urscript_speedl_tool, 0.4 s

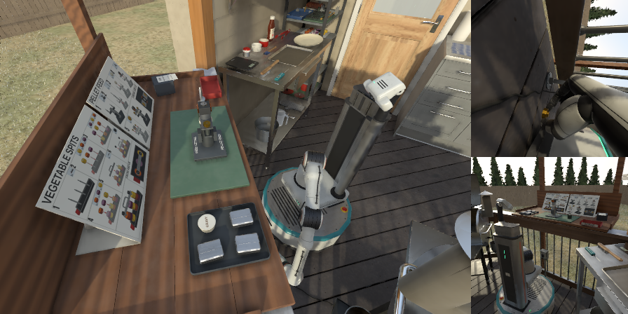R 258 1575 633, 19 61 77, -97 0 23, 10, tips 21 45 176, 22 89 178, 9 63 94, -14 59 84, -30 58 76. Base. Camera 1649, 0 71 70, 100 0 0

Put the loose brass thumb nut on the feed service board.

speedl(in_tool([-0.073, 0.002, -0.056, 0.00, 0.19, -0.01]), a=5)
rq_move(255)
set_thumb([-0.001, 0.012, -0.003])
set_index([0.001, -0.011, -0.002])
set_middle([0.001, 0.001, -0.008])
set_ring([-0.001, 0.003, -0.009])
set_little([-0.002, 0.004, -0.007])
set_base([0.000, 0.000, 0.000])
